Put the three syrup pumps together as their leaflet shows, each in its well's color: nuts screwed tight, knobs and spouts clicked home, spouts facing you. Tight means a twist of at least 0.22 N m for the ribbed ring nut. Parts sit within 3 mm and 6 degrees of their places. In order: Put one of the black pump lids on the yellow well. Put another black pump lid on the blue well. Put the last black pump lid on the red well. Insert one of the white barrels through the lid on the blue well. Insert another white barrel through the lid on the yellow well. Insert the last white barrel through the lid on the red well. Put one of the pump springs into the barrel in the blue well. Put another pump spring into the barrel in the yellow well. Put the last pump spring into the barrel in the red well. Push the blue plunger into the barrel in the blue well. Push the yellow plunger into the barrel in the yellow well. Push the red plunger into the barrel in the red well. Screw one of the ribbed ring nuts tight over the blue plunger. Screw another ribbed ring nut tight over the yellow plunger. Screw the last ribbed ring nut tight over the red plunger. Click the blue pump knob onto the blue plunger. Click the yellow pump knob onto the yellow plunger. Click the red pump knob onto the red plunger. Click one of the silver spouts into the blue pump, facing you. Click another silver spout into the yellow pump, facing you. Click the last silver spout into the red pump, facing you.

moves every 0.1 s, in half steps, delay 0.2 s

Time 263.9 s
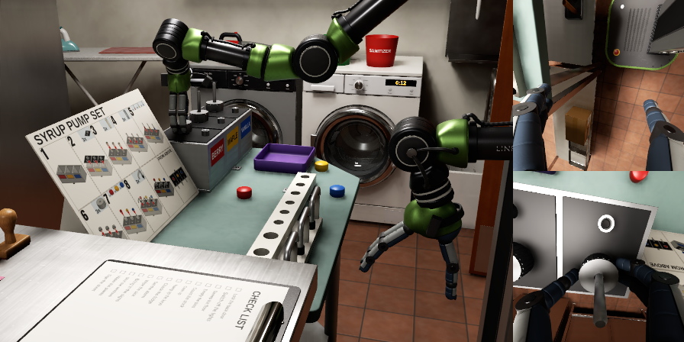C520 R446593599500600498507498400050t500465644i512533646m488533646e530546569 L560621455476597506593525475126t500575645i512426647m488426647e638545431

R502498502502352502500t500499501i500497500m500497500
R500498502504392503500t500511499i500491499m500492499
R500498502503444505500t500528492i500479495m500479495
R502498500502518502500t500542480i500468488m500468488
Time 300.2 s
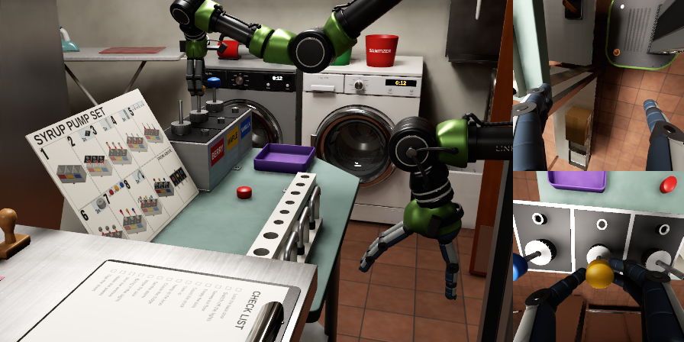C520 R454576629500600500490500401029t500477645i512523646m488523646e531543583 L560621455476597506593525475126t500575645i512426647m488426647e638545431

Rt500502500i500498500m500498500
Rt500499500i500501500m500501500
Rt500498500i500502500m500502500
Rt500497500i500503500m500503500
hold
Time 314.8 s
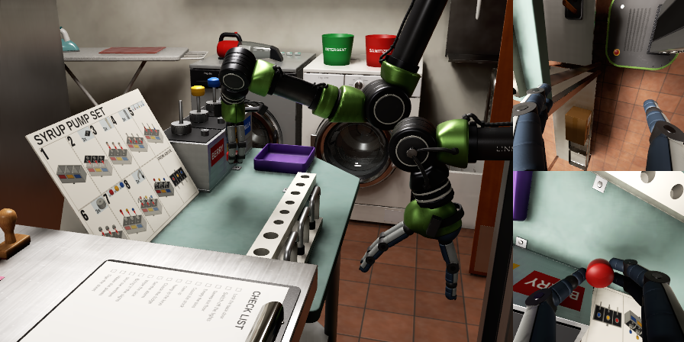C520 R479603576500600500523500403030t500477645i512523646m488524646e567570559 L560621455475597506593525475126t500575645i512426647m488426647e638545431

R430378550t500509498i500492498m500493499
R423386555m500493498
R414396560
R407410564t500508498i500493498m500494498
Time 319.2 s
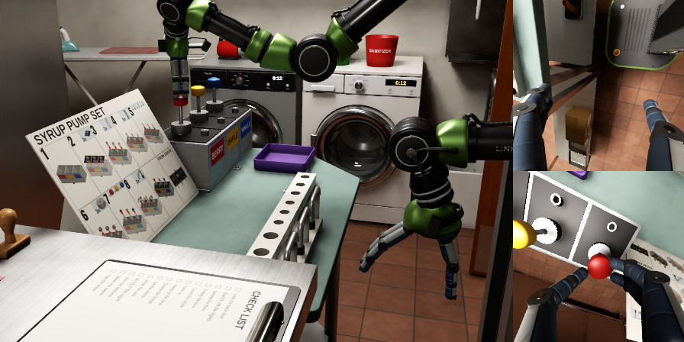C520 R445570599500600501524501403025t500479646i512521647m488521647e530546570 L560621455476597506593525475126t500575645i512426647m488426647e638545431

R502500500t500507497i500494498m500495498
R502504500t500517493i500486495m500488496
R502508500t500517492i500485494m500488495
R502512500t500507497i500492497m500495498
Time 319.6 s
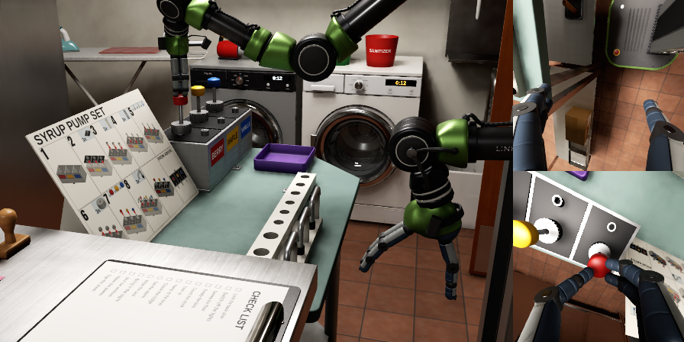C520 R445570599500600501524501403011t500487644i512517647m488514646e529545570 L560621455476597506593525475126t500575645i512426647m488426647e638545431

R502516500t500488505i500506503m500507503
R502522500i500508504m500509504
R502530500t500489504i500510505m500510505
R502538500t500490504i500509504m500510505
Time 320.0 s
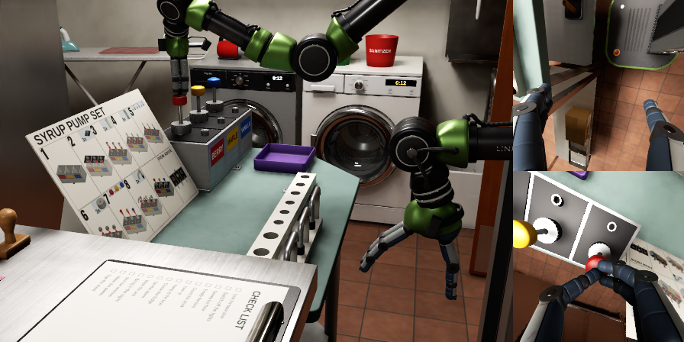C520 R445570599499600501524501403000t500494642i512508643m488508643e529545570 L560621455475597506593525475126t500575645i512426647m488426647e638545431

R502542500t500489504i500509504m500511505
R502544500t500488505i500510504m500512505
Rt500486506i500511505m500513506
Rt500485506i500512505m500515506
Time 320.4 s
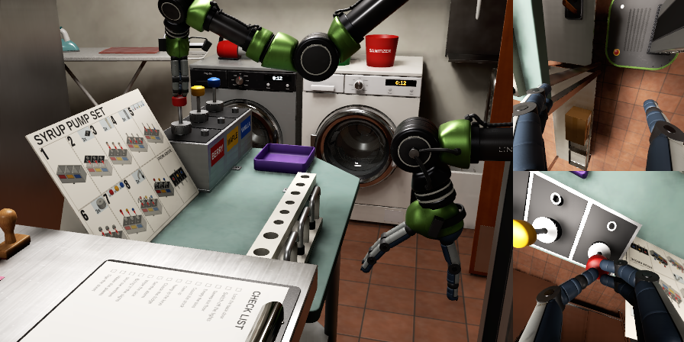C520 R445570599498600501524502403001t500491642i512510644m488509644e529545570 L561621455475597506593526475126t500575645i512426647m488426647e638545431

R502544502t500483506m500516506
Rt500482506i500513505m500517507
Rt500480507i500513505m500519507
Rt500479507i500513505m500520507
R502542502t500475507i500512503m500524507
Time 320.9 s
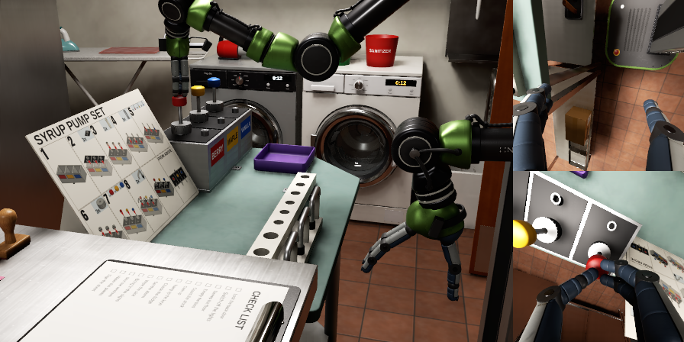C520 R445570599498600501524502403002t500491643i512512645m488509644e529545570 L561621455475597506593526475126t500575645i512426647m488426647e638545431

R502534502t500474506i500498498m500526507
R502522502t500472507i500493497m500528507
R501508504t500474506m500501499
R503494505t500475506m500488497
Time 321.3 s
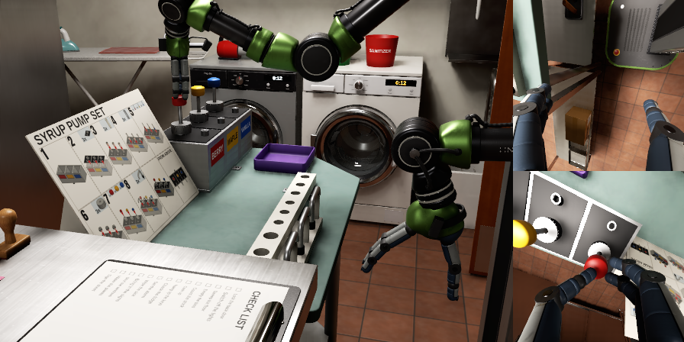C520 R445570599498600502524502403019t500488643i512524649m488524650e529545569 L561621455475597506593526475126t500575645i512426647m488426647e638545431

R513484494496494497500t500477505m500485496
R529466473498488500500t500508498
R557468441498480500500t500518496
R581478415500474500500t500511496i500505499m500504499
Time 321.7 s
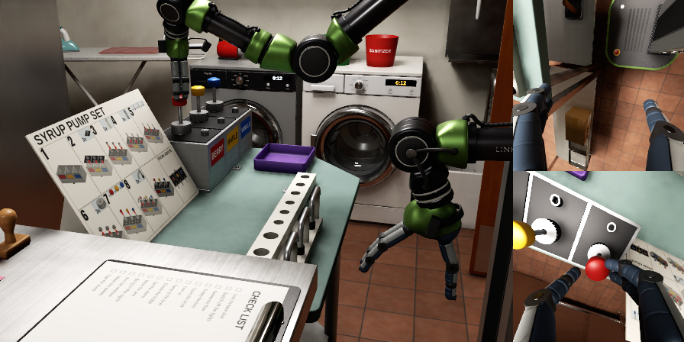C520 R446571599500600501524501403039t500463650i512517647m488521648e530546569 L560621455476597506593525475126t500575645i512426647m488426647e638546431

R593492401500470500500t500503498i500505500m500505500
R598504396500468500500t500499499
R601512394498468500500
R601518394498468500500i500501500
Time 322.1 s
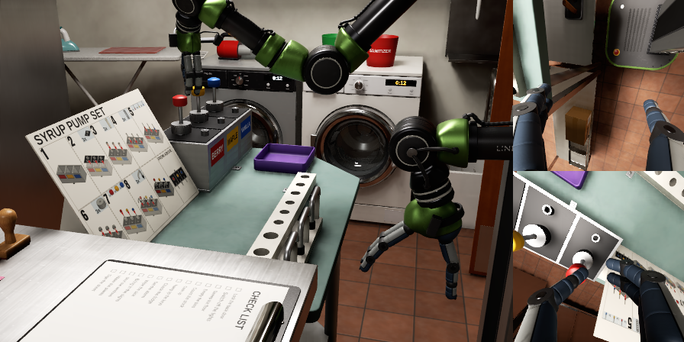C520 R456566588500600501536501407026t500476646i512520646m488520646e537553565 L560621455475597506593525475126t500575645i512426647m488426647e638545431

R603520393498466498500
R603524395500466498500
R603530395500466498500
R600536396500466500500
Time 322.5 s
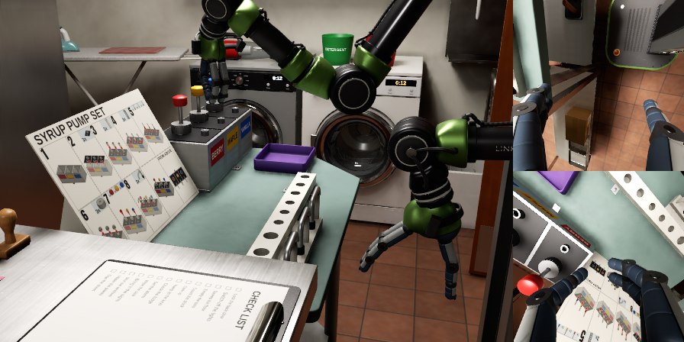C520 R471569572499600500551501414029t500476645i512522647m488522647e551563558 L560621455476597506594525475126t500575645i512426647m488426647e638545431

R598544398498466500500
R596550399498466500500
R593556401498466498500
R593558401498466498500
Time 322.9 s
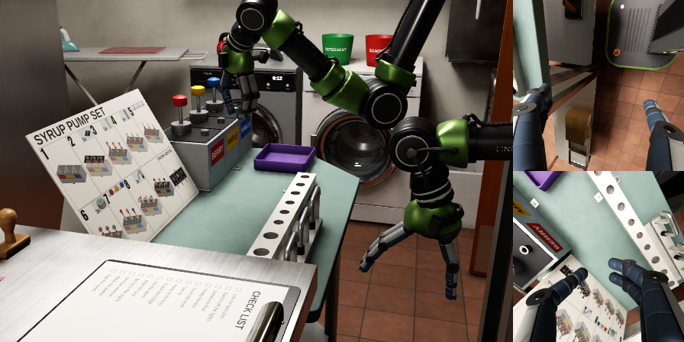C520 R486574555499600501566501425029t500476645i512522647m488522647e566570554 L560621455476597506594525475126t500575645i512426647m488426647e638545431

R591560403498466498500
R593564403498466500500
R591564405498466500500
R591566405498468500500
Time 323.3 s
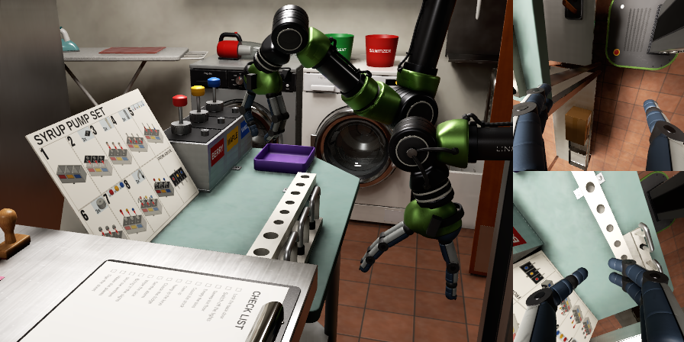C520 R500583540500600501579500439029t500476645i512522647m488522647e582574554 L560621455476597506593525475126t500575645i512426647m488426647e638545431

R588568408498468500500
R583572413498470500500
R567568433500474500500
R547558454500482500500
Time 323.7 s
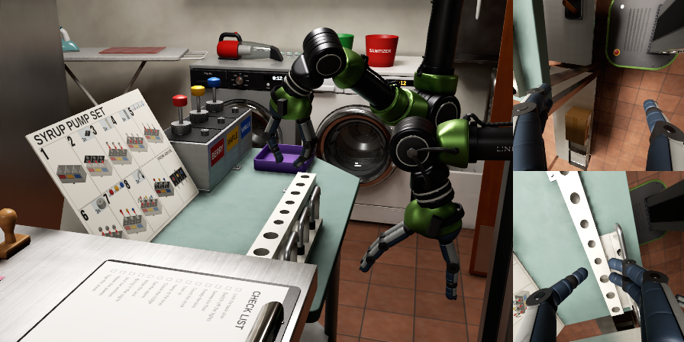C520 R514593525500600500589501453029t500476645i512522647m488522647e595575558 L560621455475597506593525475126t500575645i512426647m488426647e638545431

R527540474
R512522488498496498500
hold
hold
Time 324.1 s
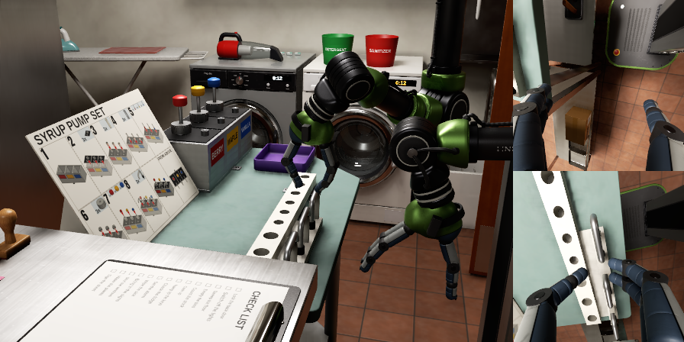C520 R523602516499600501593501464029t500476645i512522647m488522647e601575562 L560621455475597506593525475126t500575645i512426647m488426647e638545431

hold
hold
R500500502
R499512504
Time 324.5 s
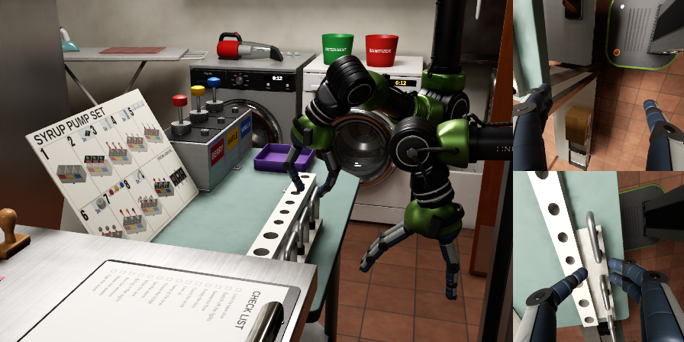C520 R524604515500600500594500465029t500476645i512522647m488522647e602575563 L560621455475597506593525475126t500575645i512426647m488426647e638545431

R497534508500498502500
R497562508
R497586506
R497590504
R500580502
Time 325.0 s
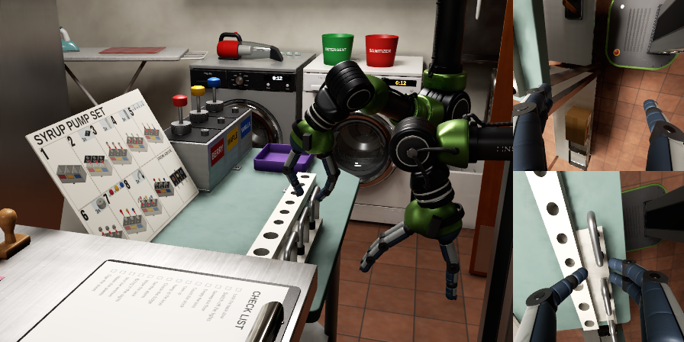C520 R523608516500600500594500465029t500476645i512522647m488522647e603575564 L560621455475597506593525475126t500575645i512426647m488426647e638545431

R500558502t500505500i500494500m500495500
R500534500
R500516500t500505500m500495500
Rt500505500i500494500m500495500
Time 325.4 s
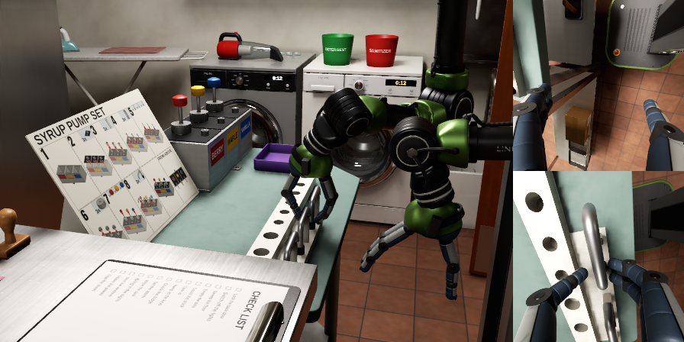C520 R523620516500600500594500465027t500477645i512521647m488521647e605575565 L560621455475597506593525475126t500575645i512426647m488426647e638545431

Rt500505500i500494500m500495500
Rt500505500i500494500m500498500
Rt500505500i500498500m500500499
Rt500504498i500496498m500496498
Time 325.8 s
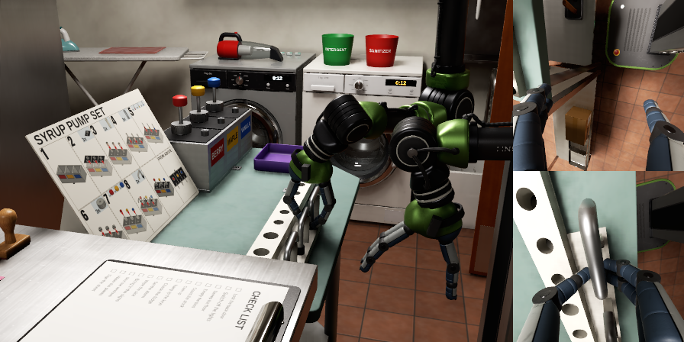C520 R523622516500600500594500465014t500484645i512514647m488516647e605575566 L560621455475597506593525475126t500575645i512426647m488426647e638545431

Rt500518490i500483492m500483493
Rt500531480i500472485m500472487
Rt500537472i500468480m500465480
R500488500t500531479i500474485m500469484
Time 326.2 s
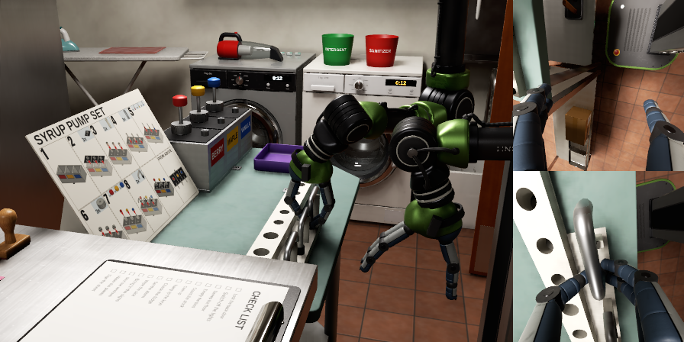C520 R523622516500600500594500465006t500489644i512511646m488514646e605575566 L560621455475597506593525475126t500575645i512426647m488426647e638545431

R498468500m500465481
R500436502500502500500t500529479i500484490m500462478
R499406504i500484489m500461476
R497384514500508500500t500528481i500485491m500462478
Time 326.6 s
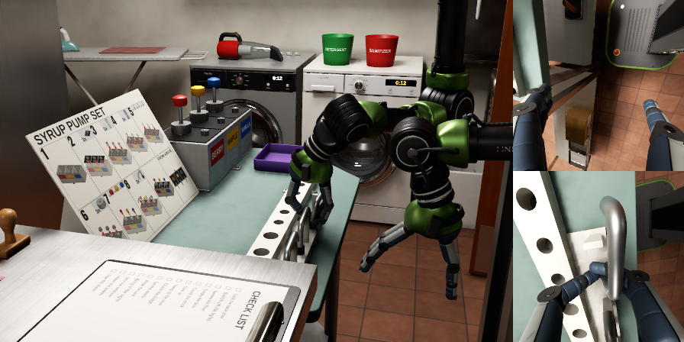C520 R523621516500600500594500465000t500493641i512497640m488516647e605575566 L560621455475597506593525475126t500575645i512426647m488426647e638545431

R495372528500514500500t500523486i500489493m500465481
R489374551500524500500t500522487i500490494m500466482
R482390578500532500500t500525485i500487492m500464480
R475414605500540498500t500528482i500485490m500461477
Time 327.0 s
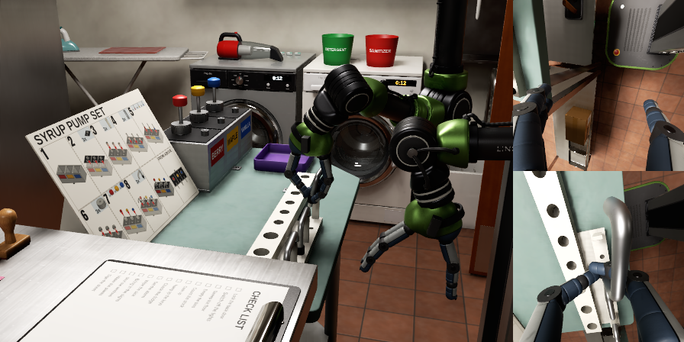C520 R523605518499600500593501462000t500494641i512496639m488516647e603575563 L560621455475597506593525475126t500575645i512426647m488426647e638545431

R469438624500546498500t500527482m500462477
R463456636500548498500t500527483
R460468643502548500500
R457474645502548500500t500526484m500463478
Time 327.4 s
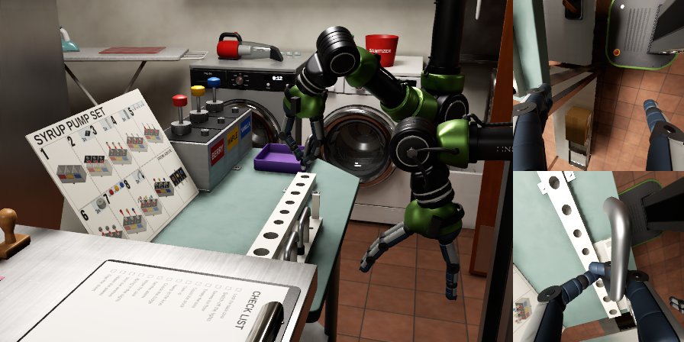C520 R519590532500600499584500445000t500493641i512496639m488516647e600575560 L560621455475597506593525475126t500575645i512426647m488426647e638545432

R455476646502546500500
R453476646502546500500t500525485
R453474646502544500500
R451474646502542498500
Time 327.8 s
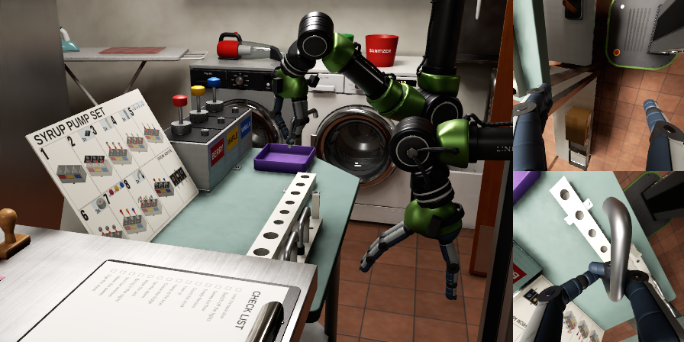C520 R513585553500600499567499426000t500493641i512496639m488516647e595575559 L560621455475597506593525475126t500575645i512426647m488426647e638545432

R451474646502542498500
R451474646502542498500t500524486
R451474646502542500500
R453476646502542500500i500488493m500464479
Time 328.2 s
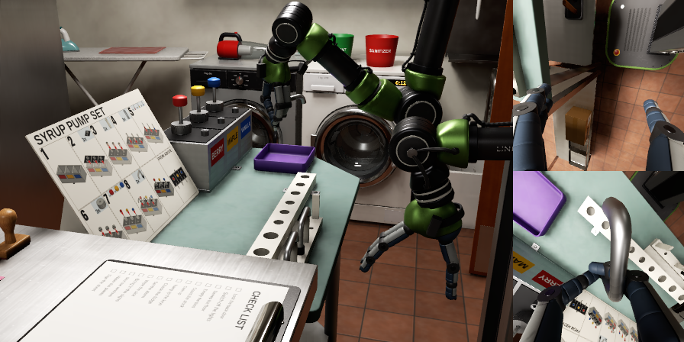C520 R505581575500600499549499413000t500493641i512496639m488516647e584574559 L560621455475597506593525475126t500575645i512426647m488426647e638545432

R453478646502542500500
R453480646502542500500
R453484646502544500500t500523487m500463478
R453488646502544500500
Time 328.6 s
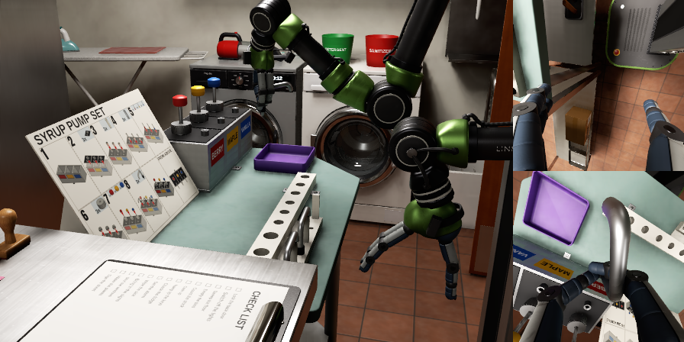C520 R497578598500600499528499404000t500493642i512496640m488516647e571571565 L560621455475597506593525475126t500575645i512426647m488426647e638545432

R453492646502544500500
R455498646502544500500t500522488i500488492m500464479
R457506645502546500500i500489493m500465479
R458516643502546500500t500521489i500490494m500465480
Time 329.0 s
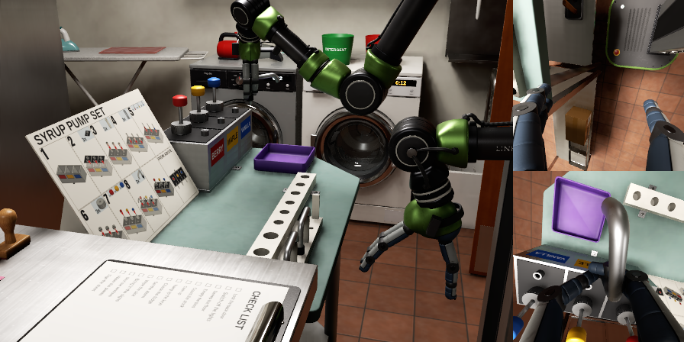C520 R489576620500600499505499400000t500493642i512495640m488515647e558565575 L560621455475597506593525475126t500575645i512426647m488426647e638545432

R458528639502546500500
R466536620502542500500t500520490m500466480
R475542591502534502500i500491494
R486538556502524502500t500519491i500491495m500466481
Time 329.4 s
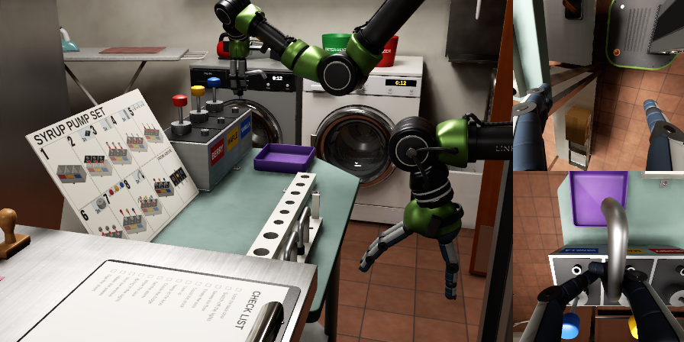C520 R482578643501600499480499402000t500493642i512495640m488515647e547556587 L560621455475597506593525475126t500575645i512426647m488426647e638545432

R493526527
Rt500517492i500493495m500468482
Rt500513495i500496497m500472485
R502500498502500500500t500507498i500501500m500477489
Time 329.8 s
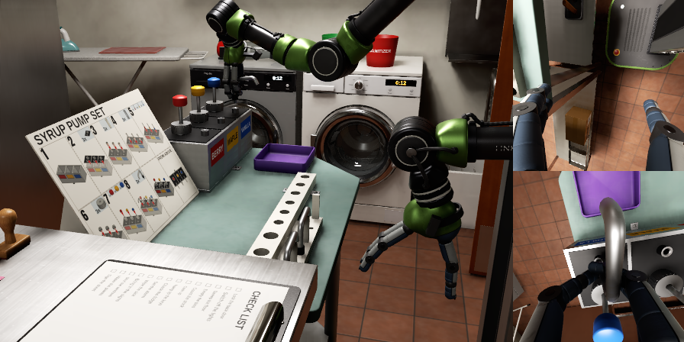C520 R479584655500600499465499406000t500492643i512495640m488515647e543550594 L560621455476597506593525475126t500575645i512426647m488426647e638545431

Ri500501501
R502498498t500507498i500502501
R502498498498496500500m500478490
R504498499492492499500t500507497i500503500m500480490
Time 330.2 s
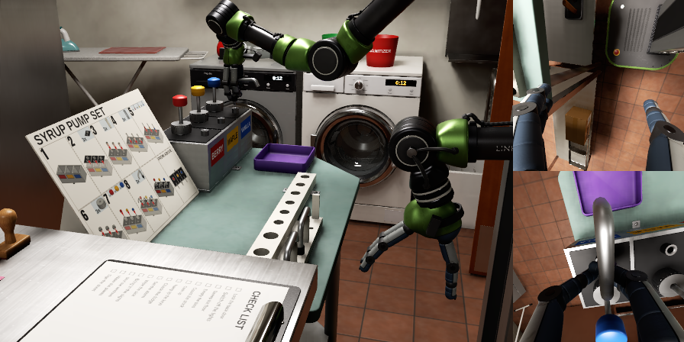C520 R479585655500600500464500407000t500491644i512496641m488515647e543550594 L560621455475597506593525475126t500575645i512426647m488426647e638545431

R506498501486484497500t500506498i500504501m500482492
R508498501480478498500t500505498i500504502m500483493
R508500501480478498500t500506498i500503502m500482492
R506506501484482499500m500481491
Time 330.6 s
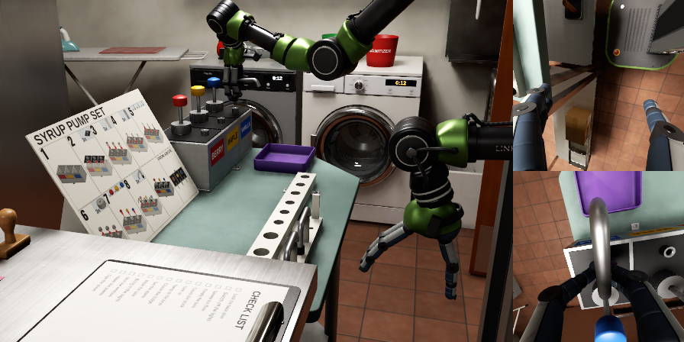C520 R479585655501600497468497405000t500490644i512497641m488515647e543549595 L560621455476597506593525475126t500575645i512426647m488426647e638545431

R504512501
R504516499
R502520498m500482492
R502522498
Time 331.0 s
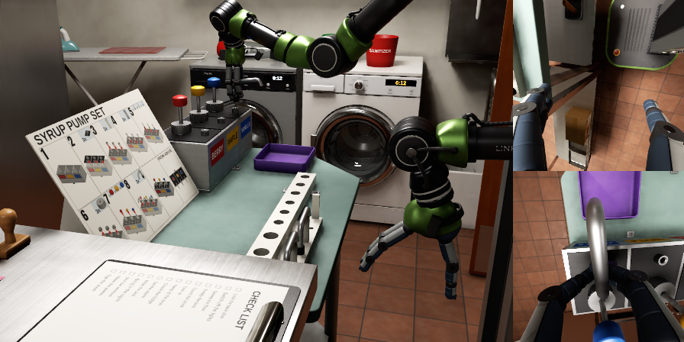C520 R480586656502599488478489403000t500490645i512496641m488514647e543548597 L560621455475597506593525475126t500575645i512426647m488426647e638545431

R502518498
Rt500508497
Rt500511495i500502501m500480491
Rt500514494i500499500m500478490
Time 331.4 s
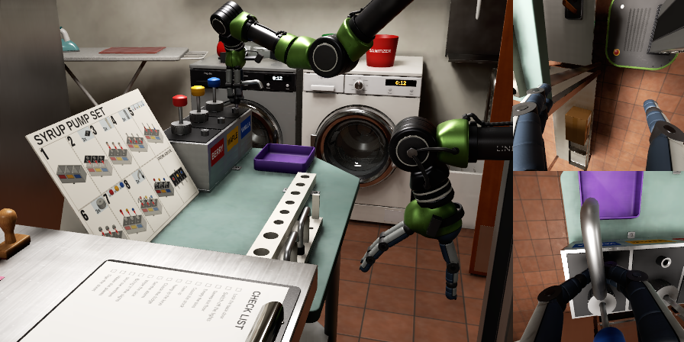C520 R480588656502599488478488403000t500489645i512496640m488514646e544548597 L560621455475597506593525475126t500575645i512426647m488426647e638545431

Rt500515493m500477489
Rt500516492i500498499m500476488
hold
R503512496t500516492
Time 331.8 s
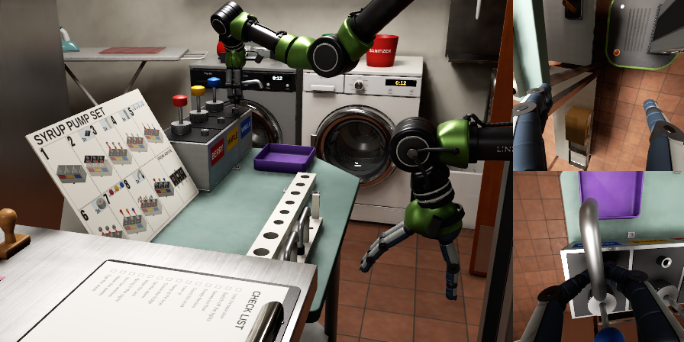C520 R480588656502599488478488403000t500490645i512496640m488514646e544548597 L560621455475597506593525475126t500575645i512426647m488426647e638545431

R503506496t500518491i500496499m500474487
R502500498t500520490i500495498m500473486
R502494498i500494497m500472485
R500492498504502501500m500473486
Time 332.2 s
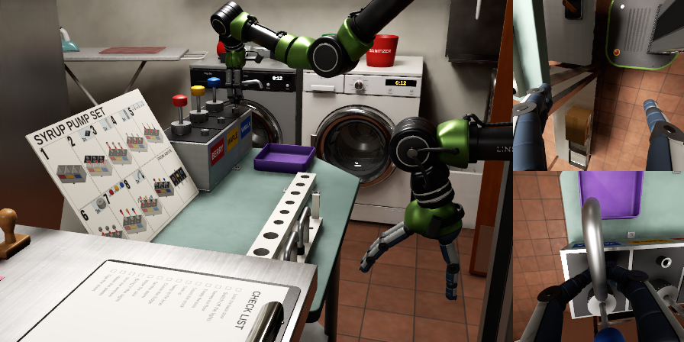C520 R480588656502599487478488403000t500490644i512496640m488514646e544548597 L560621455475597506593525475126t500575645i512426647m488426647e638545431

R498490500510504500500t500519490i500495497
R496488499514506501500t500514494i500499500m500477489
R496488499518508501500t500511495i500501501m500479490
R498492500516506501500
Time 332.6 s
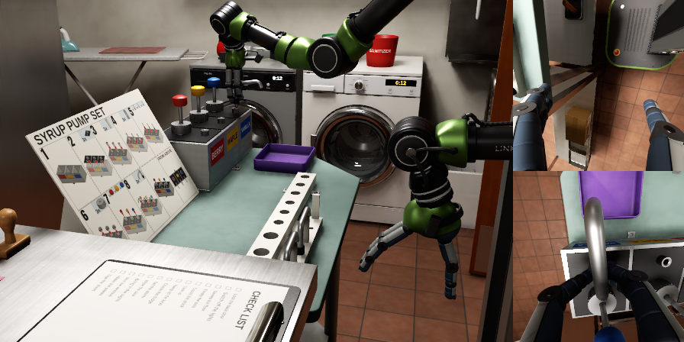C520 R480587656502599489477490403000t500490644i512496640m488514646e544549597 L560621455476597506594525475126t500575645i512426647m488426647e638545431

Rt500511496
hold
hold
Rt500510496m500480491
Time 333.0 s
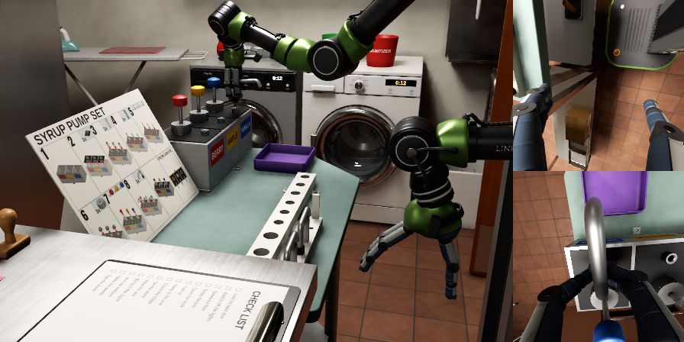C520 R479586656502600497474497403000t500490644i512496640m488514646e544550595 L560621455476597506593525475126t500575645i512426647m488426647e638545431

Rt500509496i500502501m500481492
Rm500482492
R501498496502502500500t500508497i500503501
R499498492508504499500t500507497m500482492
